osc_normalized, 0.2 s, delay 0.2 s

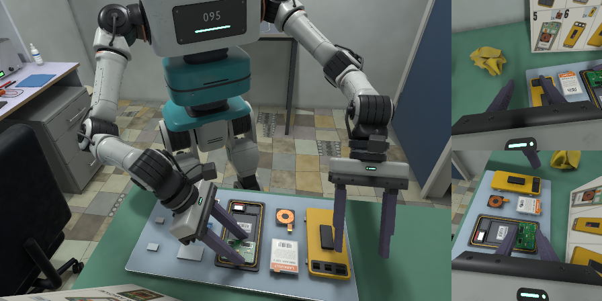R 602 -116 40, 30 51 -80, 86 -51 -1, 49. L 720 86 89, 54 -32 -78, -51 -86 0, 70. Base. Camera 931 -235 585, -74 24 -62, 34 94 -6

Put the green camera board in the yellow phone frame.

[-0.004, -0.003, 0.005, 0.010, -0.004, 0.000, 0.00, 0.000, 0.000, 0.000, 0.000, 0.000, 0.000, -0.09, 0.000, 0.000, 0.000]
